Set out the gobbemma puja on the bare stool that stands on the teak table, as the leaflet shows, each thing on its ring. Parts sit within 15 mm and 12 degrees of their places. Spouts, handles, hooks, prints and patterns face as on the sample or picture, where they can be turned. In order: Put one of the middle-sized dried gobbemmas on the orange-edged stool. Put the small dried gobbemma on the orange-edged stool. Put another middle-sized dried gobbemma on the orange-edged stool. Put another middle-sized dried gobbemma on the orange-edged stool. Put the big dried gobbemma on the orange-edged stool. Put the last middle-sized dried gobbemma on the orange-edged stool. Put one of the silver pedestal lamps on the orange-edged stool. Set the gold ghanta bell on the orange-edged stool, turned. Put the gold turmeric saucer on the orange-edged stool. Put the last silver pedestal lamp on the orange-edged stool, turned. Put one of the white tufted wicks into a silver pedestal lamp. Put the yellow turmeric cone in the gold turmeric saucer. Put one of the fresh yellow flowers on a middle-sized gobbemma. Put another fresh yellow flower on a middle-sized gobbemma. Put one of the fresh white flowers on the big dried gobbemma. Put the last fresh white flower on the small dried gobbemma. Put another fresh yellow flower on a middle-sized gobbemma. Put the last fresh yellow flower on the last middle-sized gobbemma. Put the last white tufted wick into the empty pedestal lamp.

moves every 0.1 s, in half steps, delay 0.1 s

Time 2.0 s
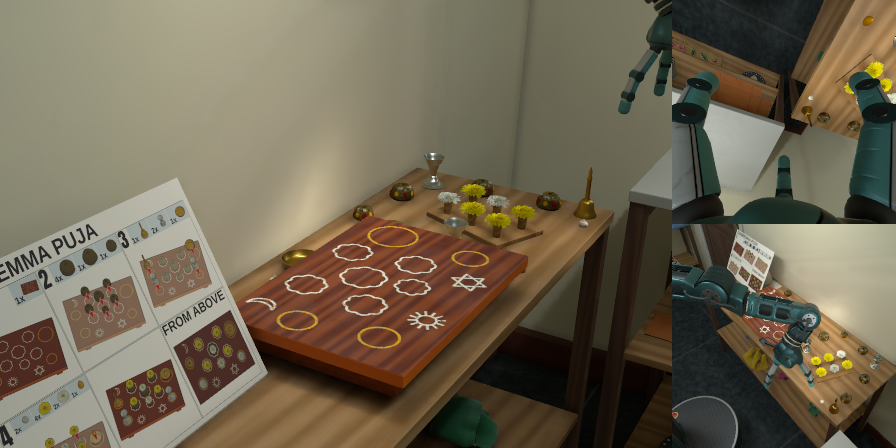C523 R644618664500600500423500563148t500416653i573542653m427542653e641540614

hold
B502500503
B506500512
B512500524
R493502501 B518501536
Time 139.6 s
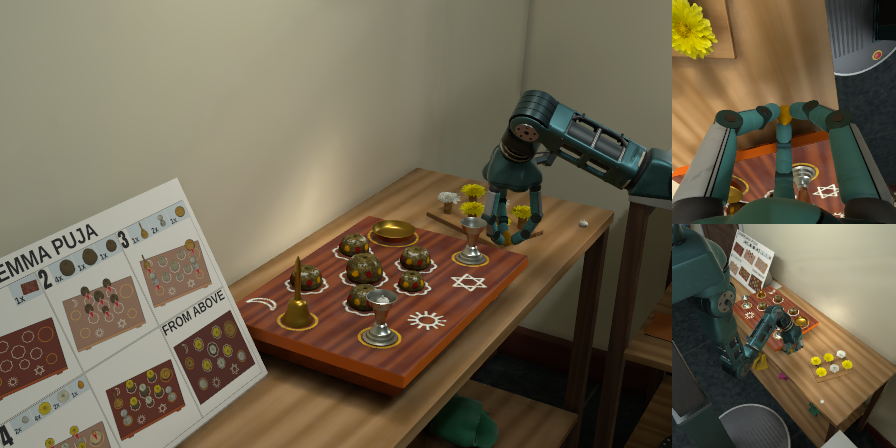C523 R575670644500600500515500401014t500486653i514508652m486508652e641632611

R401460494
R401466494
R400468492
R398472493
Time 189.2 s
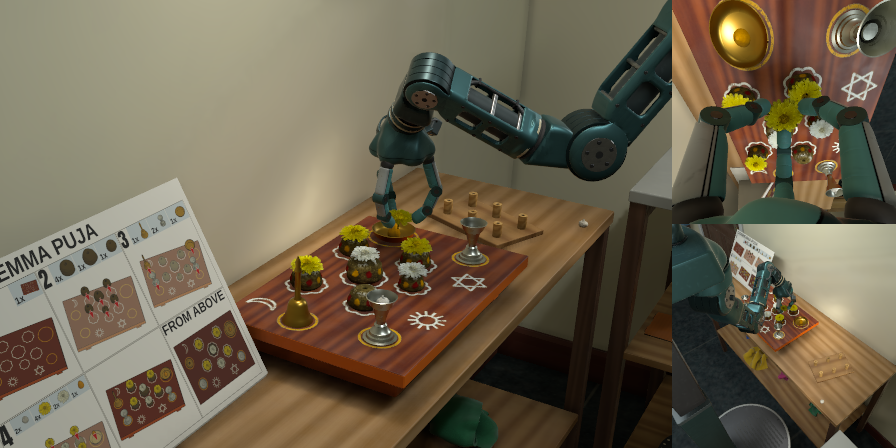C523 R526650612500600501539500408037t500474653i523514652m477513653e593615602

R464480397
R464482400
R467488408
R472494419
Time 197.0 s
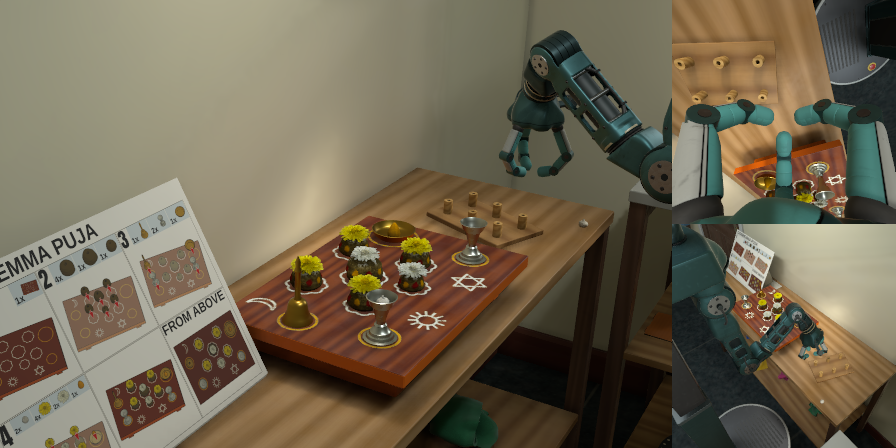C523 R592654672500600499508499400026t500479637i519511636m482510636e635631617

R566512546500506500500
R564518547502508499500
R563526545502508499500
R561534542502506499500
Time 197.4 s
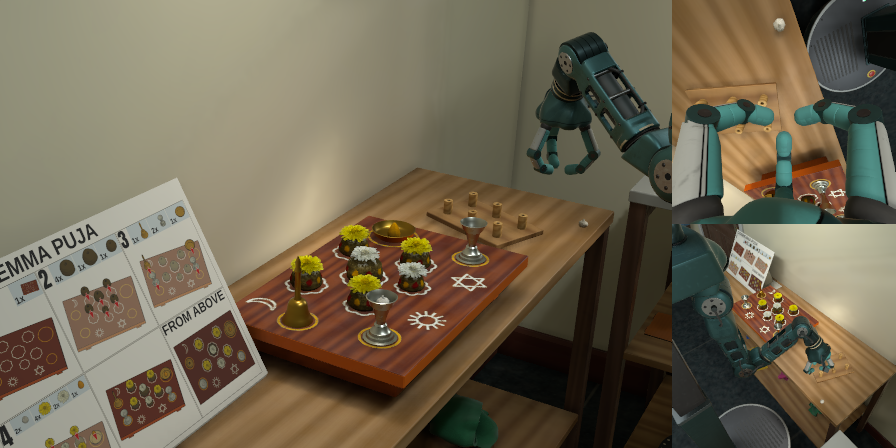C523 R606657682500600499503499400026t500479637i519511636m482510637e639631617

R557540540502506499500
R549552536
R543562531503504500500
R531568522
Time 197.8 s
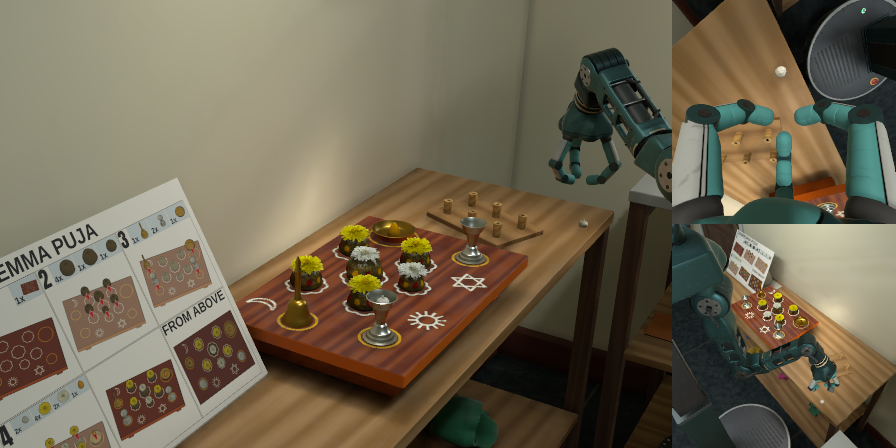C523 R619666691500600499499499400026t500479637i519511636m482510637e641631616

R520570513502502499500
R509556506
R502536503
R500516500
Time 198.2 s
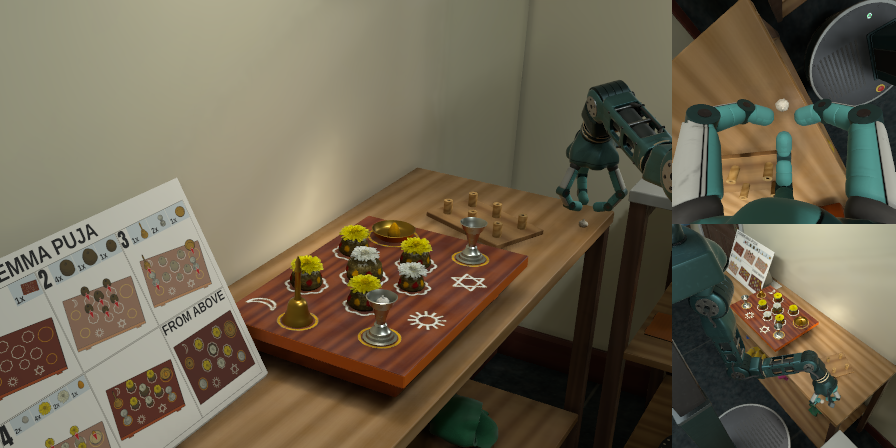C523 R624681694500600500497500400026t500479637i519511636m482510637e642632614

R500504500
hold
hold
R501512502
R501526502
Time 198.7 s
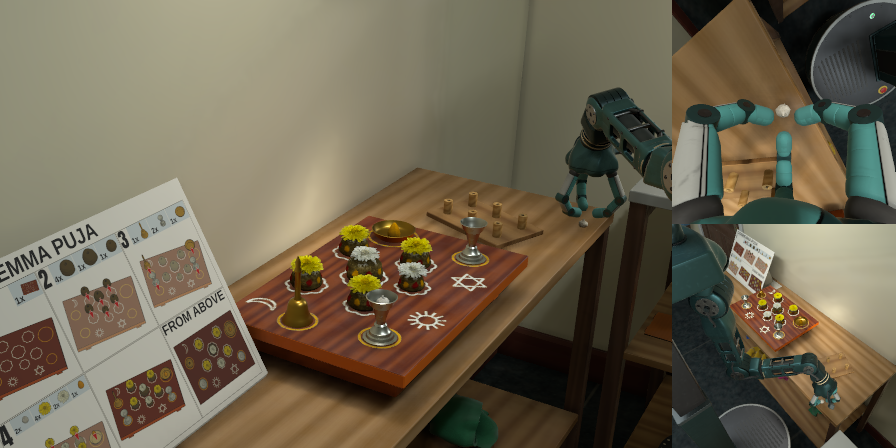C523 R624683695500600500497500400026t500479637i519511636m482510637e642632614

R500532500
R500528500
R500516500
hold
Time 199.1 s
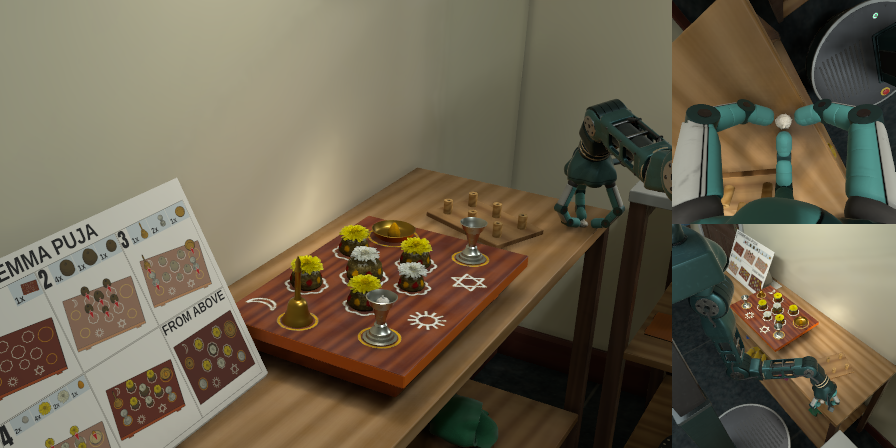C523 R624689695500600500497500400026t500479637i519511636m482510637e642632614

hold
Rt500505500i496498500m504498500
hold
Rt500505500i496498500m504498500
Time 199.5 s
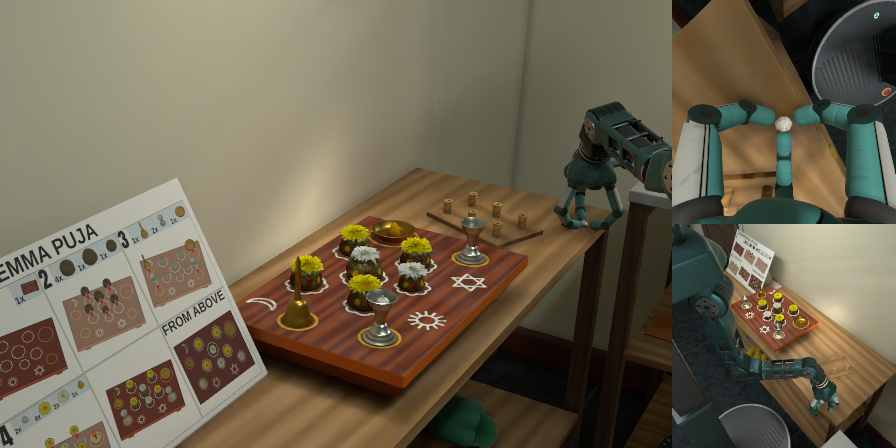C523 R624689695500600500497500400019t500483636i516509636m484509636e642632614

Rt500504500i496498500m504498500
Rt500504500i496498500m504498500
Rt500501500i496498500m502499500
Rt500500499i498499498m502499498
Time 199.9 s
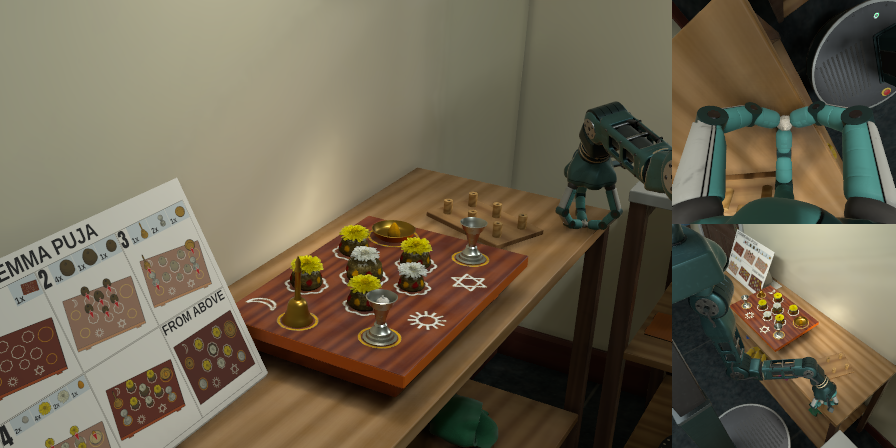C523 R624689695500600500497500400013t500486637i514508637m487508637e642632614

Rt500501498i497498497m503498497
R498500501
R498496501
R500494500i498499499
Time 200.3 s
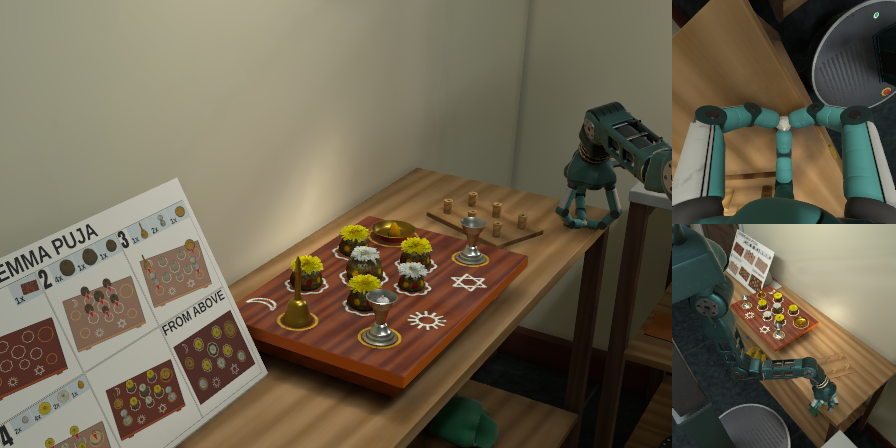C523 R624689695500600500497500400013t500485636i513507636m488507636e642632614

hold
R500498500
hold
hold
R496490495
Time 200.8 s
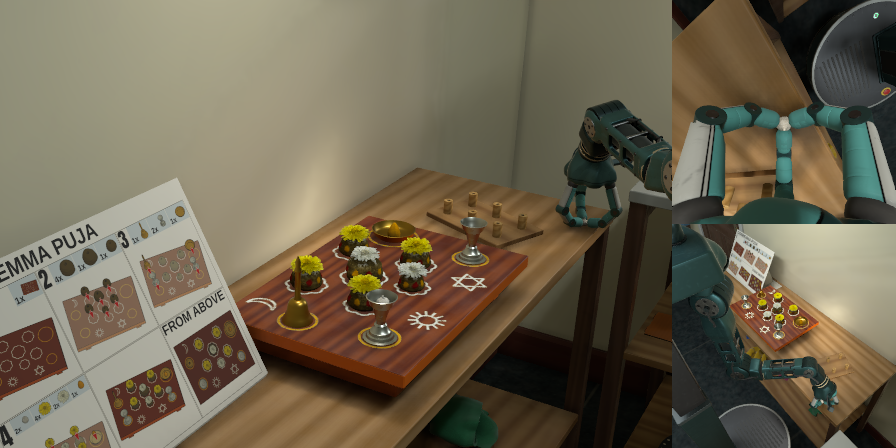C523 R624688695500600500497500400012t500485636i513507636m488507635e642632614

R490480487
R473476470498496501500
R456472450498492501500
R442466436500486500500
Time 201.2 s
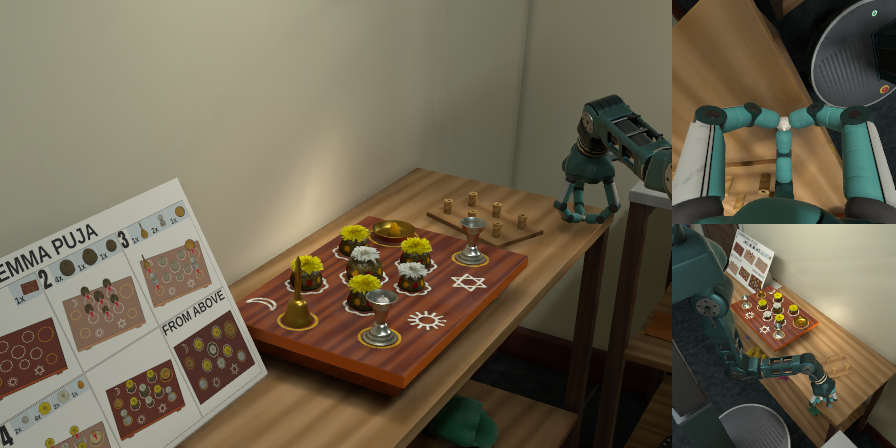C523 R621685692500600500498500400012t500486636i513507636m488507635e643632612

R437462428500478500500
R434460424500474500500
R433460423498472501500
R433460423498472501500i498498499m501498499
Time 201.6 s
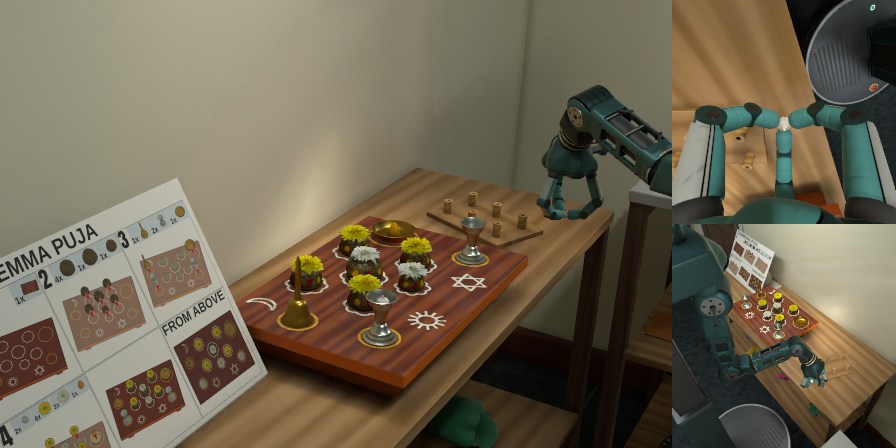C523 R608677676500600501513501401012t500486636i513507636m488507635e647631605

R433460425498472501500i498498499m501498499
R431460424497470500500i499498499m501498499
R431460424497472500500i499498499m501498499
R431460424498472501500i499498499m501498500
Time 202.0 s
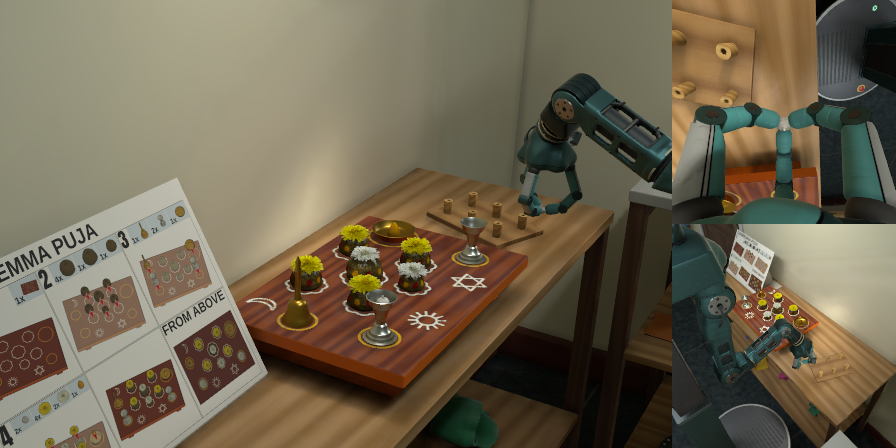C523 R593668660500600501534501406012t500486636i513507636m488507635e649631606

R431460424498472501500i499498499m501498500
R431460424497472500500i499498499m501498499
R430458425497472500500i499498499m502498499
R430458425498472501500i499498499m502498499
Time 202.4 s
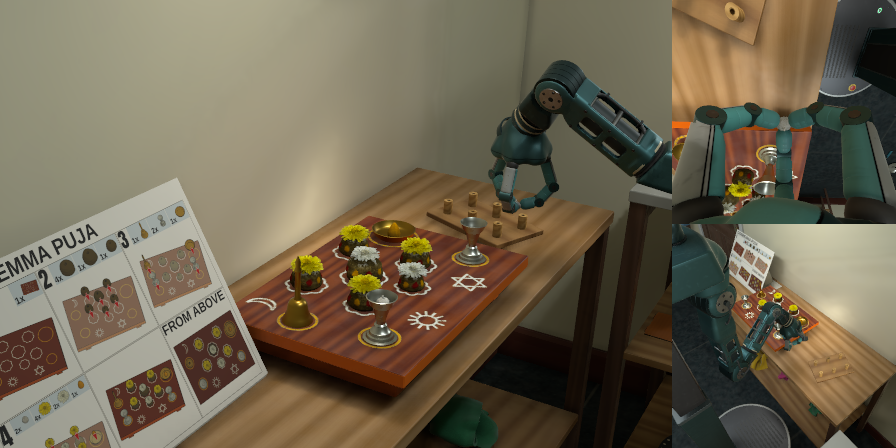C523 R576658641500600501555500417012t500486636i513507636m488507636e640632611

R433460425498476501500i499498499m501498499
R440468432497482500500i499498499m501498499
R451480444497490500500i499498499m501498499
R467496465t500502499i499498499m501497499
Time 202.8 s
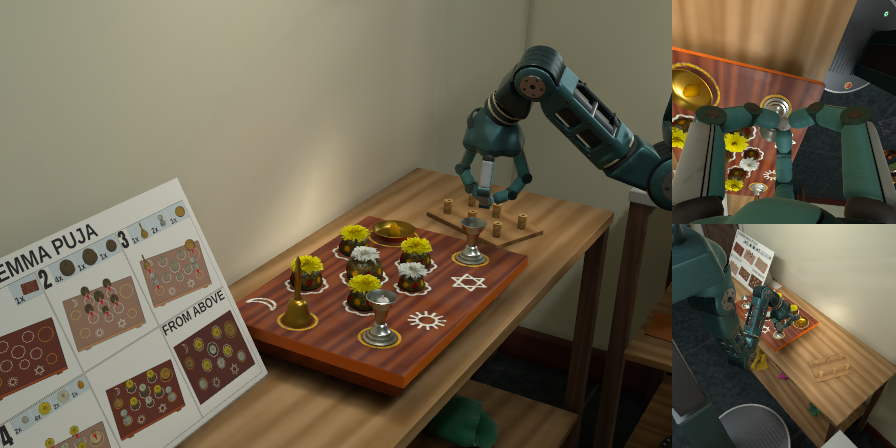C523 R564651627500600501567500426012t500486636i513507636m488507636e630631611

R481510481i499498499m501497498
R494510492i499498499m501497498
Ri499498499m501497499
Ri499498499m501497499
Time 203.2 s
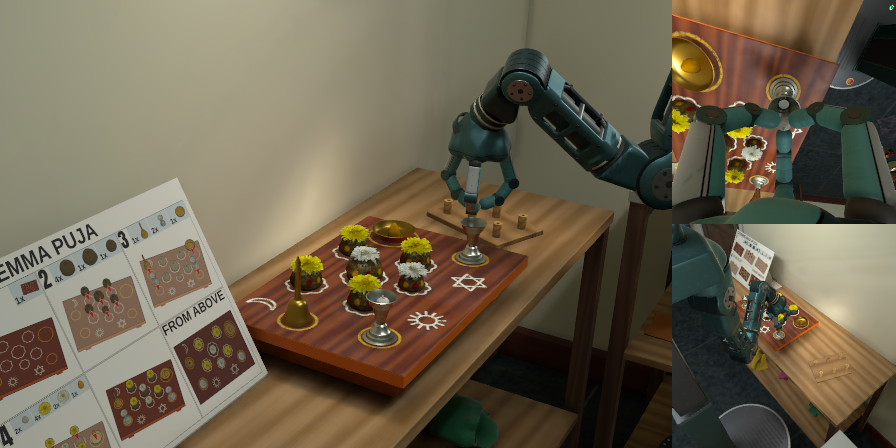C523 R559651621500600500568500427012t500486636i513507636m488507636e626630609

Ri499498499m501497499
Ri499498499m501497499
R498506501i499498499m501497499
R498512501i499498499m501497499
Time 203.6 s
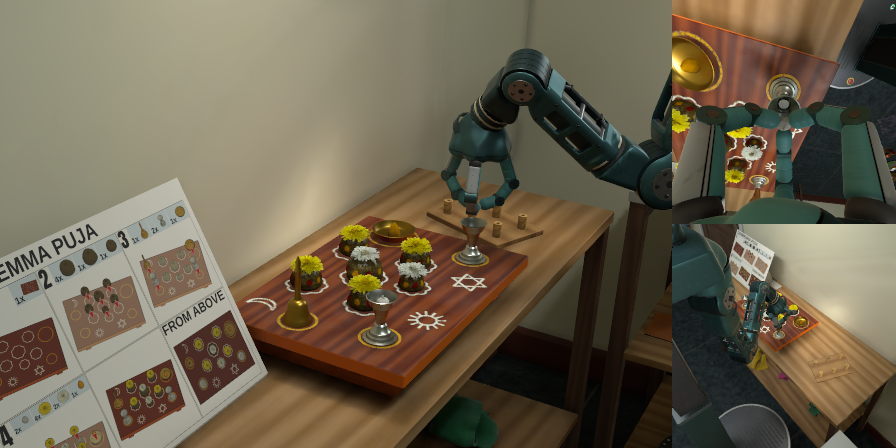C523 R559651621500600500568500427012t500486636i513507636m488507636e626630610

R500520500i499498499m501497499
R499524498i499498499m501497499
R499520498i499498499m501497498
R500514500i499498499m501498499
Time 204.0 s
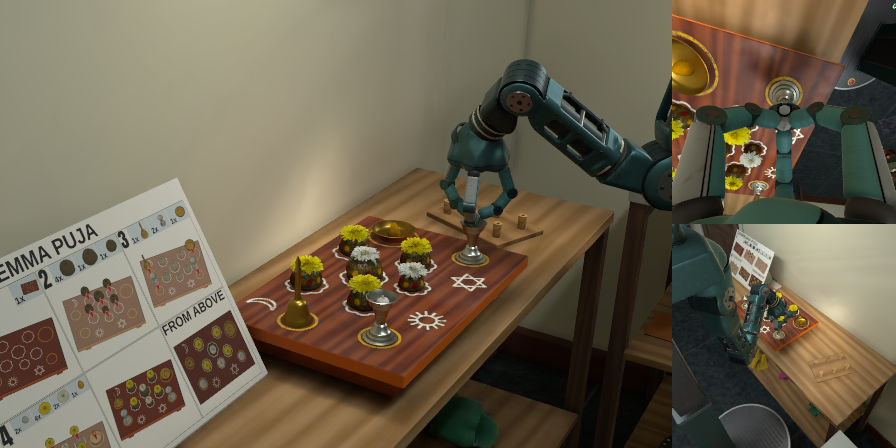C523 R559656621500600500568499427012t500486636i513507636m488507636e628630610

R500506500t500501500i500499500m500499500
Rt500499500i501500500m499500500
Rt500498500i501501500m499501500
Rt500498500i502501500m498501500
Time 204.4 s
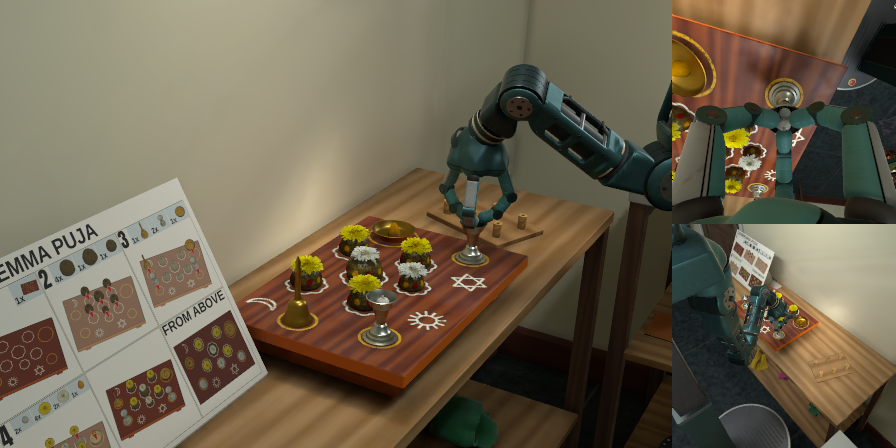C523 R559657621500600500568500427014t500485636i514508636m487507636e629630610

Rt500497500i502501500m498501500
Rt500497500i503502500m497502500
Ri502501500
Rt500498500
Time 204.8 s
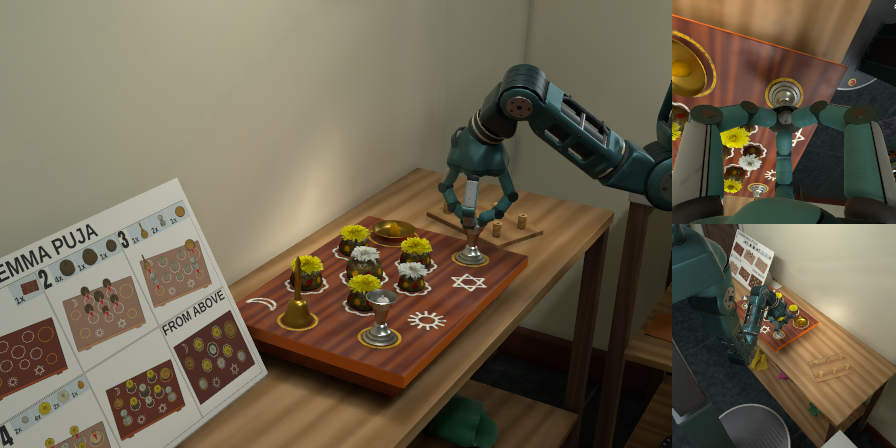C523 R559657621500600500568500427020t500482636i516509636m484509636e629630610

hold
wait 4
R500488500
R500472503t500497500i503502500m497502500
R495450514501498502500t500492500i508504500m492504500
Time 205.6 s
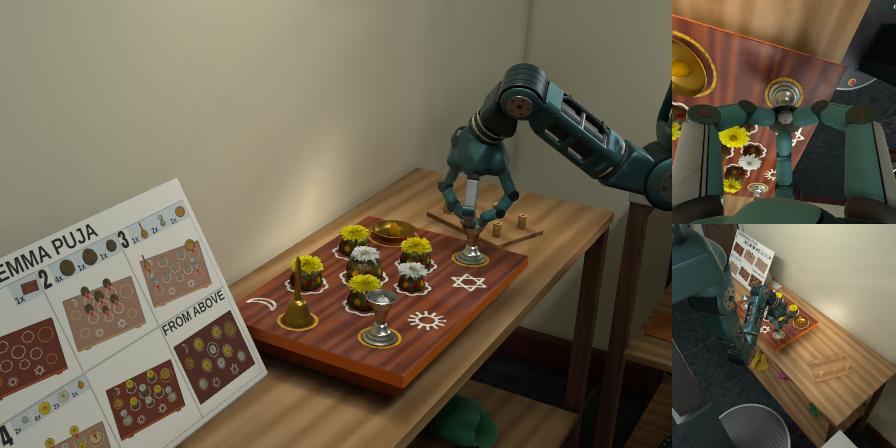C523 R559656621500600500568500427022t500480636i517510636m483510636e628630610

R491434529504496505500t500487502i512507502m488507502
R488426544504494509500t500486507i515508509m486508509
R484422559505492514500t500484515i516509516m484509516
R483424567508490514500t500483514i515509513m485509513
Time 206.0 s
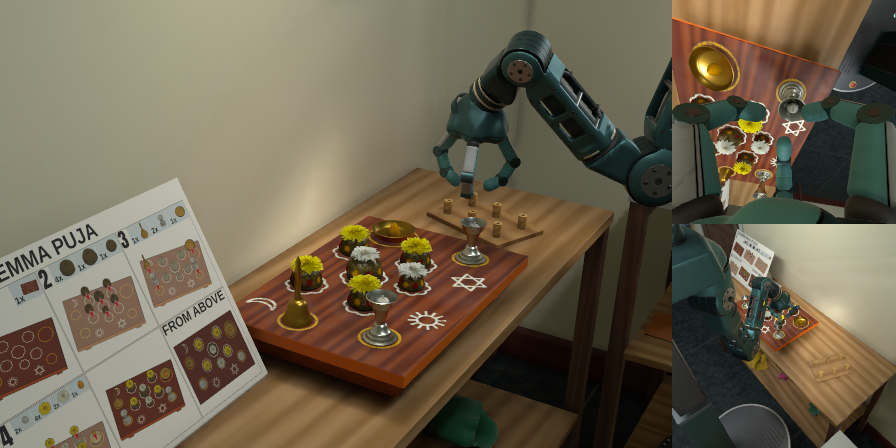C523 R556640629495600502571505429053t500465641i531518642m470517642e619628612

R481432569508490514500t500485508i513507507m487507507
R481444561506492511500
R484460552503496508500t500485499i514508500m486508500
R488482534502498503500t500480499i517510500m483510500
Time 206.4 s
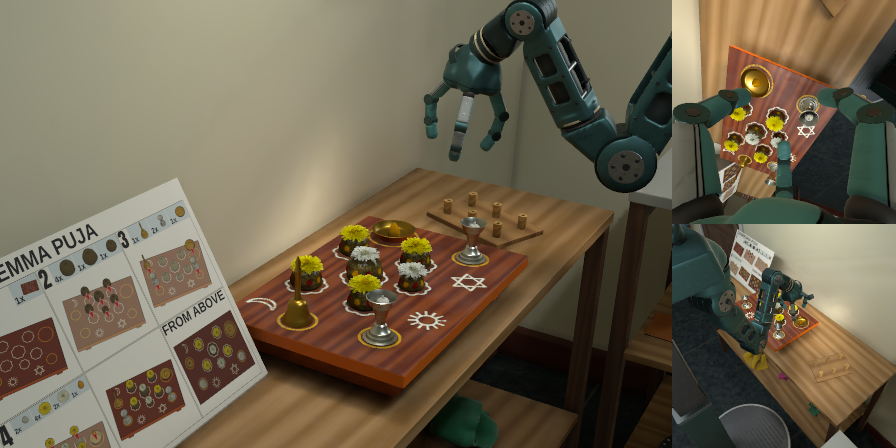C523 R553628641486599506574514434086t500449653i545526652m456526652e613626617

R491502519t500481500i519511500m481511500
Rt500480500i517510500m483510500
R500504500t500487501i513507500m487508500
hold
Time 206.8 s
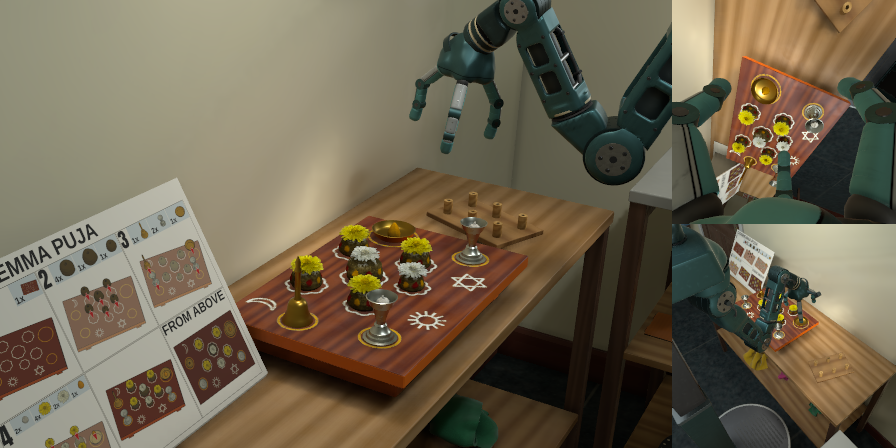C523 R551626647484599506574516435135t500425653i566538653m434538653e611625620

Rt500495500
Rt500496499
Rt500499500
Rt500501500
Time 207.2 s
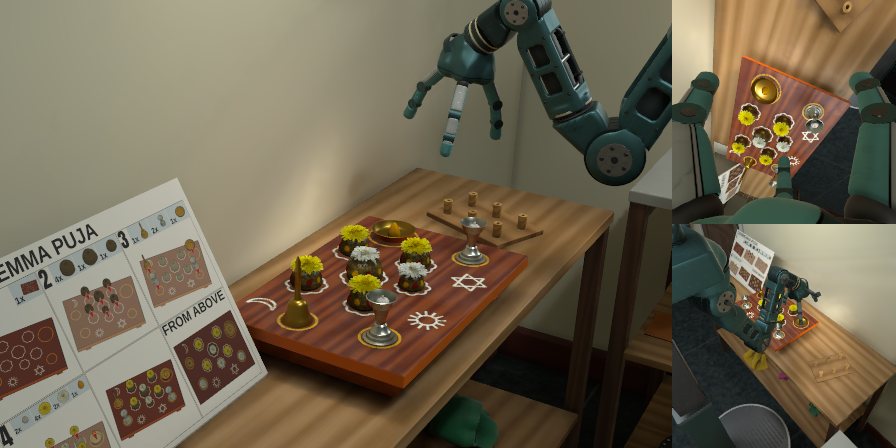C523 R551626647484599506574516435148t500415653i573542653m427542653e611625620

hold
hold
hold
hold
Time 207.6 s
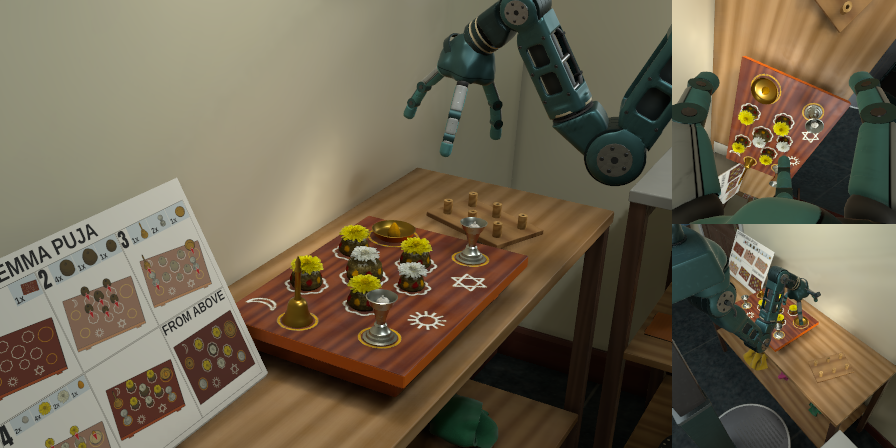C523 R551626647484599506574516435148t500416653i573542653m427542653e611625620

hold
hold
hold
hold
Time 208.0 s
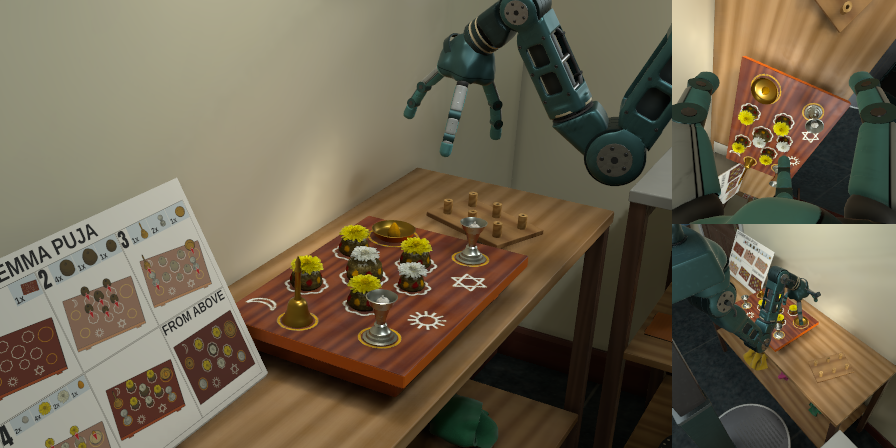C523 R551626647484599506574516435148t500416653i573542653m427542653e611625620

done
